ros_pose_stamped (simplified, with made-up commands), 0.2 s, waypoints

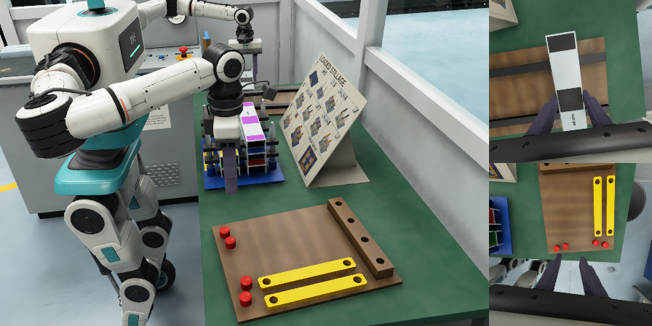R 420 -380 1038, 0 0 -100, 5 -100 0, 41. L 433 487 917, 0 0 -100, -100 -5 0, 56. Base. Camera 483 -1081 1539, -4 84 -55, 100 2 -4
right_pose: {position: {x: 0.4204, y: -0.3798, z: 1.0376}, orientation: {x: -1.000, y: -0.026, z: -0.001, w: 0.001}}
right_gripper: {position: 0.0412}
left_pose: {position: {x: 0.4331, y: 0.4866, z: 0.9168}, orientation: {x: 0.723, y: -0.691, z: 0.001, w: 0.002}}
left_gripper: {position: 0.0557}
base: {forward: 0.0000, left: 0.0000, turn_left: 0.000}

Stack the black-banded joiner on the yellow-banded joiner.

right_pose: {position: {x: 0.4202, y: -0.3801, z: 1.0375}, orientation: {x: -1.000, y: -0.026, z: 0.000, w: 0.002}}
left_pose: {position: {x: 0.4344, y: 0.4625, z: 0.9302}, orientation: {x: 0.724, y: -0.689, z: -0.001, w: 0.002}}
left_gripper: {position: 0.0456}
